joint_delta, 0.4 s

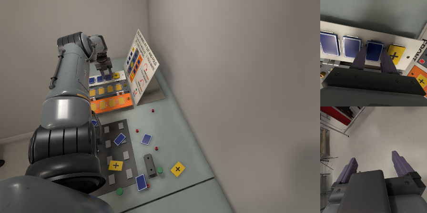R joints -55 56 -92 135 -72 -93 13, -416 -256 950, -78 -20 -59, 15 86 -49, 94. L joints -18 100 -61 41 -20 58 -13, 90 905 835, -1 0 -100, 100 -1 -1, 39. Torso joints 336. Base. Head 72 52. Camera 184 72 1463, 20 59 -78, 95 -32 0

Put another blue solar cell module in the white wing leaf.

R501500500500499500501500 L501499500500501497500515 B500500500
